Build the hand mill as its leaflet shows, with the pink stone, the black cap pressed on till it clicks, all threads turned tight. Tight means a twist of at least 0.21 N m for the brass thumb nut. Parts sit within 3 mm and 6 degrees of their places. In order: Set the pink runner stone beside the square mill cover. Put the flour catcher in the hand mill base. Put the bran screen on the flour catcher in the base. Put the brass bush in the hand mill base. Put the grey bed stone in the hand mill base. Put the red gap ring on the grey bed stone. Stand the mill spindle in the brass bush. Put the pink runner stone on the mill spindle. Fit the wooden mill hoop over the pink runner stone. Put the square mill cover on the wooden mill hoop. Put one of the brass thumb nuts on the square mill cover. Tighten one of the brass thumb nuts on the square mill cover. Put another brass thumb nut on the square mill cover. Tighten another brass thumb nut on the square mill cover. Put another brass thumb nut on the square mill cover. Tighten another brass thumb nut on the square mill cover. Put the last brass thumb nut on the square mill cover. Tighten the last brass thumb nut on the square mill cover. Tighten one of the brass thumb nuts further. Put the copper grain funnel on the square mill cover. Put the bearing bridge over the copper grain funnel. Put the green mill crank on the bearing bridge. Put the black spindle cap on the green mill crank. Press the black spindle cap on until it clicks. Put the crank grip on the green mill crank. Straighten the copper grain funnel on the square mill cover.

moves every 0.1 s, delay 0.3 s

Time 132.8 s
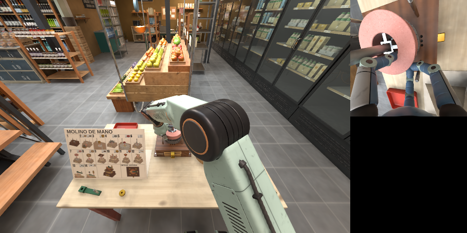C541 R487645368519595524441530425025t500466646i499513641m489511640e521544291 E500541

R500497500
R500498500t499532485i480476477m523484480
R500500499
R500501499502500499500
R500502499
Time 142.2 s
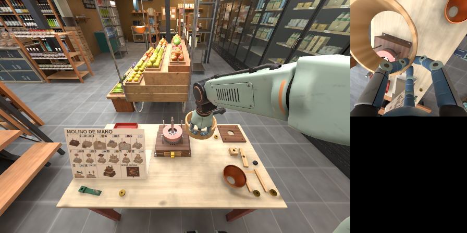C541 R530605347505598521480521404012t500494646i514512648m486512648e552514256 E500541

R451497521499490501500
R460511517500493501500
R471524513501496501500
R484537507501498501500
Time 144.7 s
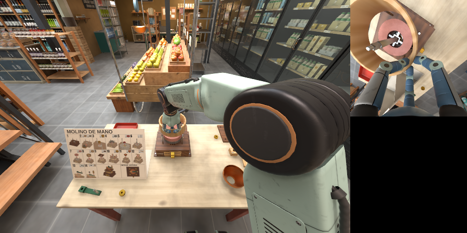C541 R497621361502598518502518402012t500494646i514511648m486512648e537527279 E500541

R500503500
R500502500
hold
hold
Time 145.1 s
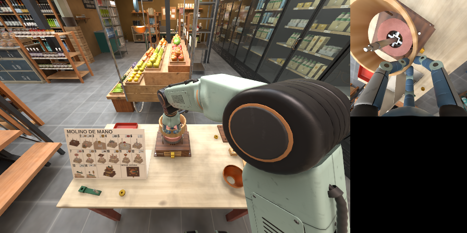C541 R497623361502598518502518402012t500494646i514511648m486512648e536527279 E500541

hold
R500507500
R500516500
R500521500
R500521500
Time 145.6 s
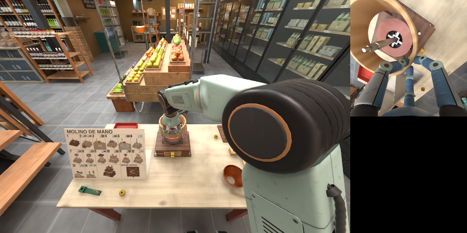C541 R497623361502598518502518402012t500494646i514511648m486512648e536528280 E500541

R500521499
R500521500
R500521500501500500500
R500520500
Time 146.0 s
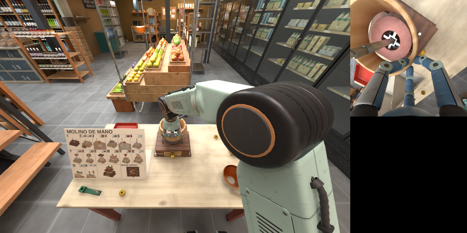C541 R497632361502598518502518402012t500494646i514511648m486512648e535530282 E500541

R500516500
R500512499
R500506499
R500501500
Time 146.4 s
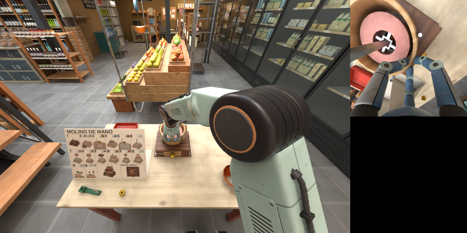C541 R497641361502598518502518402012t500494646i514511648m486511648e533533285 E500541

hold
hold
Rt500491499i506503500m494503500
Rt500489498i509505500m491505500
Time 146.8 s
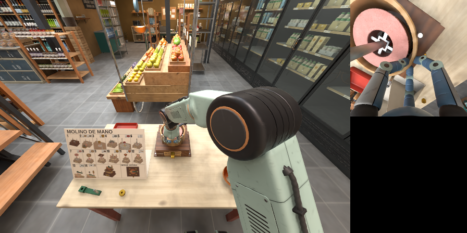C541 R497645361502598518502518402012t500494646i514511648m486511648e533534287 E500541

Rt500489498i511506500m489507500
Rt500487498i507505500m493505500
R500501500t500494502i500499500m500499500
Rt500500502i497496499m503496499
Rt500503503m504495499
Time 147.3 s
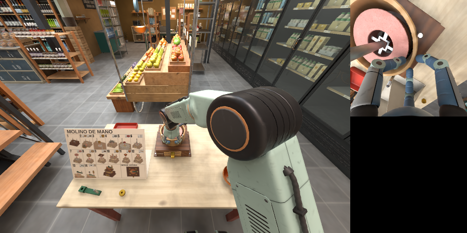C541 R497644361502598519502519402031t500484644i522516648m478516648e533534287 E500541

Ri498497499
Rt500505501
Rt500506501
Rt500508500i499499500m500498500
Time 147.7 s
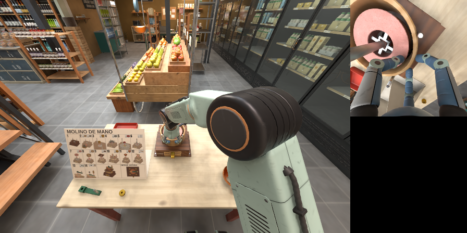C541 R497645361502598519502519402029t500481646i520513647m480513647e533534287 E500541

Rt500508498m501497500
Rt500508496m501496499
R500502499t500504496
R500491499t500499500m500499500
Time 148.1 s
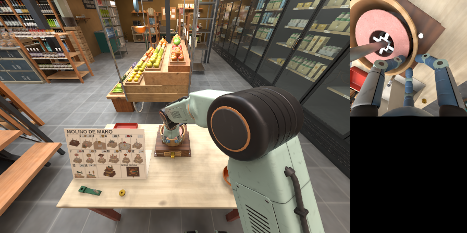C541 R497644361502598520502520402026t500484648i520512647m480512647e533534286 E500541

R500477498t500494503i501501500m499502500
R500463495t500492503i503502500m497504500
R499454493t500481501i512507500m488508500
R499449495t500472499i521512500m479512500
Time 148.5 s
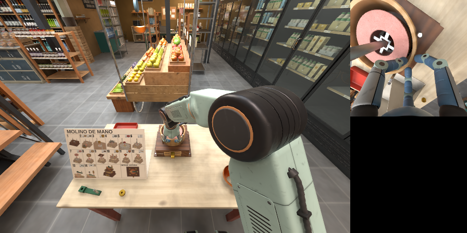C541 R497641360502598519502519402022t500488646i519512647m480510647e533533286 E500541

R501448499t500466499i529516500m471516500
R513455503499502500500t500472499i524513500m476513500
R526466507498504500500i513507499m487507499
R537487510498507501500i504502499m496502499
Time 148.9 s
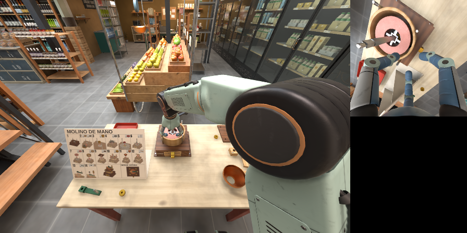C541 R497621358502598519502519402060t500464648i533520647m467520647e537526278 E500541

R544509513498508502500
R547521513498510502500
R545525513498511501500
R544527512497511501500
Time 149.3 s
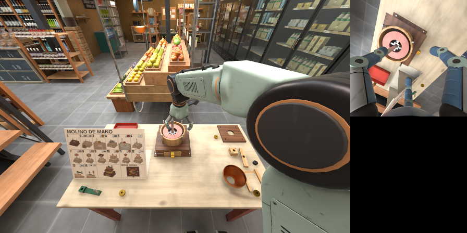C541 R509610362502599517494517402100t500442647i550529647m450529646e542523275 E500541

R545528513497512502500
R545526513498512502500
R545527512498513501500
R543528512497513501500
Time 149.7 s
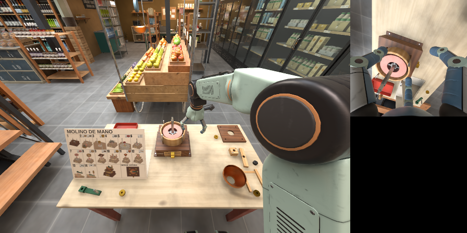C541 R529622368501599512478512403100t500442647i550529647m450529646e547526280 E500541

R543529512497513501500
R543529512498512501500
R543528512498512501500
R543528512498512500500
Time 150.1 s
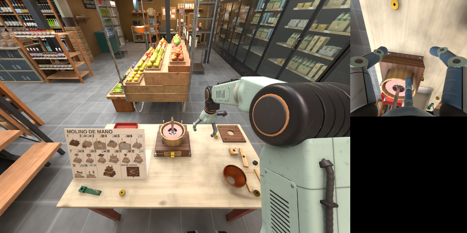C541 R549634373501600508459507409100t500442647i550529647m450529646e553532289 E500541

R544529512498511500500
R544529512498510500500
R543529512498510500500
R541529511498508500500
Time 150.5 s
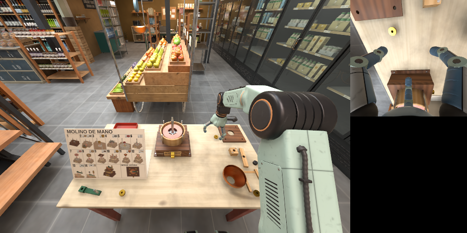C541 R567646379500600504443503418100t500442647i550529647m450529646e560541298 E500541

R537527510499506500500
R527523508500504500500
R515519504500503499500
R507512501
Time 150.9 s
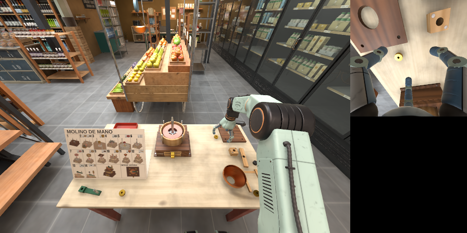C541 R586659384500600500433499426100t500442647i550529647m450529646e569554307 E500541

hold
hold
hold
hold
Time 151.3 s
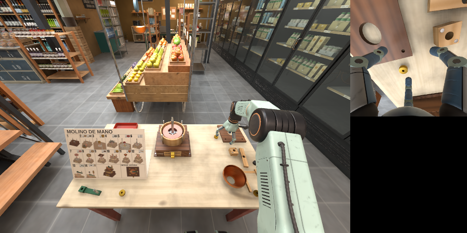C541 R592666386500600499430500429100t500442647i550529647m450529646e574562311 E500541

hold
R500500501
hold
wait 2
Rt500491501i484490500m516491500
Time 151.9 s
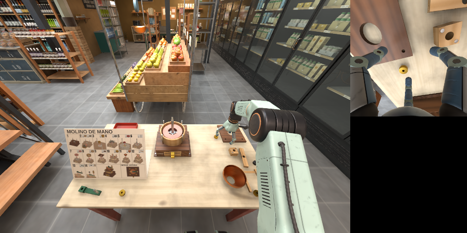C541 R592666386500600500430500429100t500442647i550529647m450529646e573562311 E500541

Rt500496502i484491501m516491501
Rt500496502i485491501m515492501
Rt500495502i486492501m513492501
Rt500493501i486492500m513492500
Rt500492500i487492499m514492499
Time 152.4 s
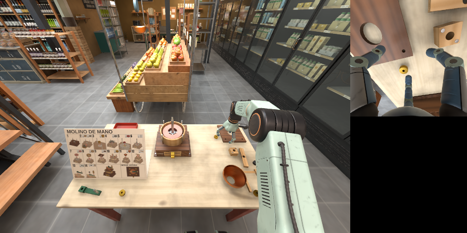C541 R592666386500600500430500429089t500436648i540523647m460523647e573562311 E500541

Rt500490498
Rt500490498i495497499
Rt500490498
Rt500492498
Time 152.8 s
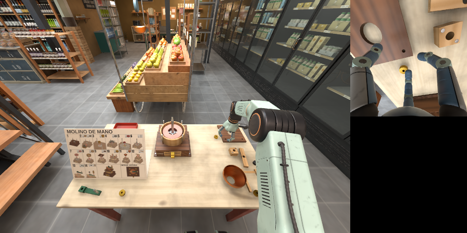C541 R592666386500600500430500429069t500429649i525514648m475514647e573562311 E500541

hold
hold
R500509500500499501500
R501519500
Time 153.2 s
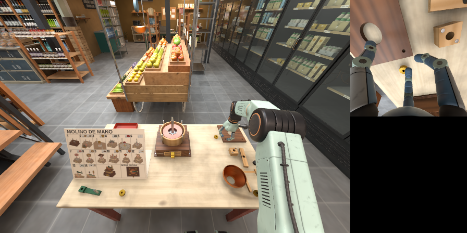C541 R592666386500600500430500429071t500416647i520511647m480512647e573562311 E500541

R502523500
R501523500
R500518500
R500512500
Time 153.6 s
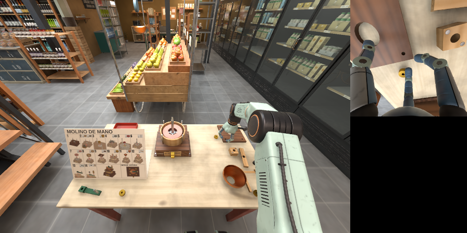C541 R592671386500600499431499428071t500415646i520511647m480512647e574565312 E500541

R500506500
hold
hold
R500503500t500506501i500501501
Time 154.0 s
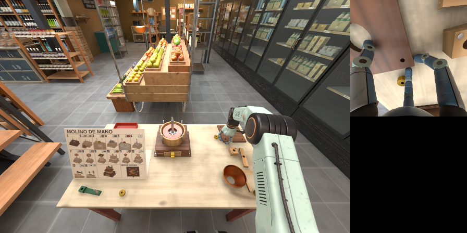C541 R592677386500600499431499428071t500415646i520511646m480512646e575569314 E500541

Rt500507501m500500501
Rt500508501i501502501
Rt500510500
Rt500511499
Rt500512499
Rt500516498
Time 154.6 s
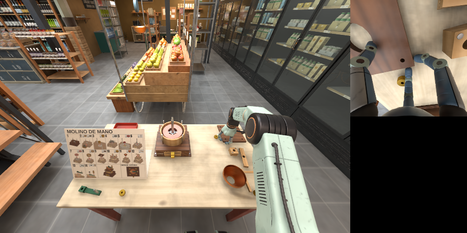C541 R592677386500600500431499428067t500421647i520511647m480511647e575569314 E500541

hold
Rt500516501i500499500m500499500
Rt500523502i499496500m500497499
Rt500528502i499494499m500495499
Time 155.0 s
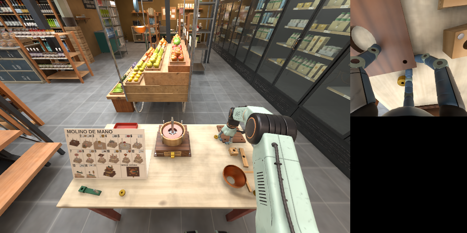C541 R592677386499600500431499428061t500431645i520512647m480512647e575569314 E500541

Rt500529501i498491499m501492498
R499503499t500529500i496487498m504488497
R499500499t500528499i493483496m509483495
R499495499
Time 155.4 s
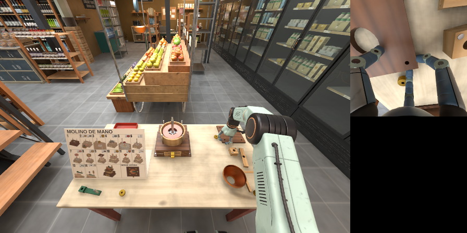C541 R593677386499600500431499428061t500438646i521515647m478516647e575569314 E500541

R500489499
R500484500
R500489500
R500495500501499499500
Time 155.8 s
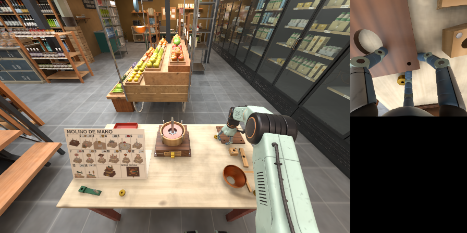C541 R592676386499600499431499428063t500443648i526515649m473515648e575568314 E500541

hold
hold
R494489499
R486478498
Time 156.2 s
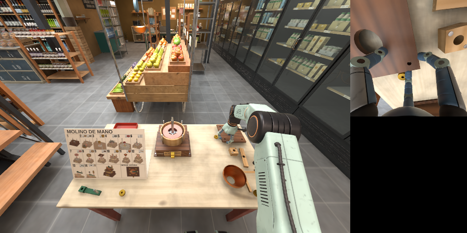C541 R592672386500600500431499428063t500443648i526515649m473515648e574566313 E500541

R474471496
R464469493
R458466492
R457467492
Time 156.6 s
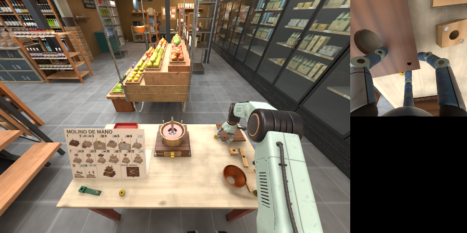C541 R589667385500600500431500427063t500443648i526515649m473515648e572562311 E500541

R457467492
R457467492
R457466493
R457466493
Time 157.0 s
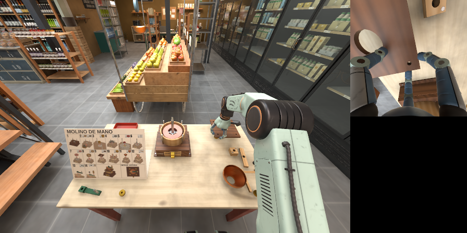C541 R572654382500600500431500428063t500443648i526515649m473515648e564550305 E500541

R457467493
R457467492
R457467492
R457467492
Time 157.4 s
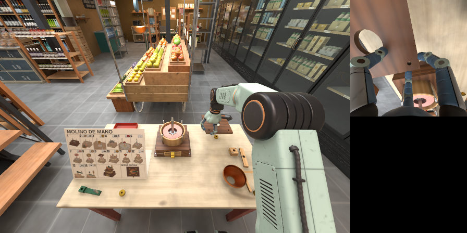C541 R554639378500600500431500427063t500443648i526515649m473515648e555541298 E500541

R457466493
R458467493
R457467493
R457470492
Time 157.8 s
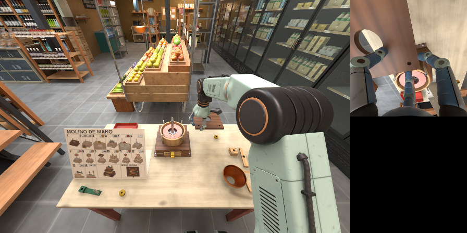C541 R535625375500600500431500428063t500443648i526515649m473515648e548535292 E500541

R453477491
R449486491499500500500
R447494491
R448498491
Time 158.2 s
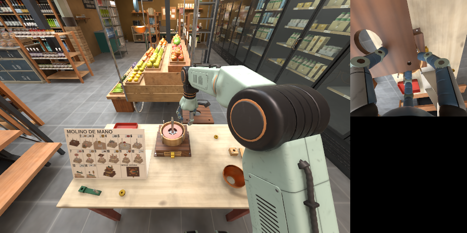C541 R516611371500600500431500428063t500443648i526515649m473515648e542533289 E500541

R451503491
R458509493
R476522496
R492533499
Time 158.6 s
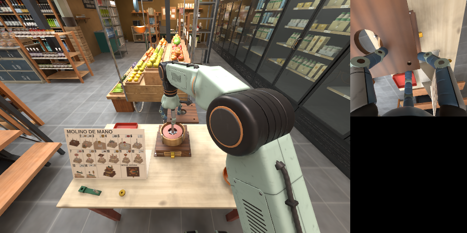C541 R493607366501600499431500428063t500443648i526515649m473515648e532536289 E500541

R500537500
R501535500
R500530500
R500522500
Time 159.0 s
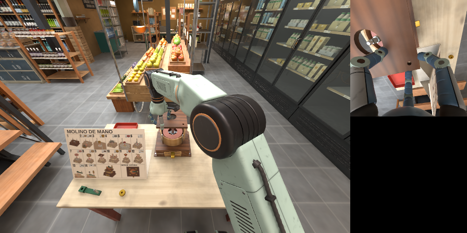C541 R482616364501600499431500427063t500443648i526515649m473515648e526541291 E500541

R501512500
hold
R500499500
hold
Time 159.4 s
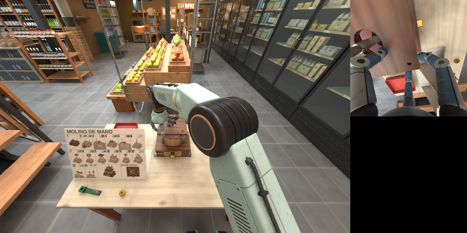C541 R482629364500600499431499427063t500443648i526515649m473515648e525543293 E500541

R500499500501500499500
hold
hold
R500505499
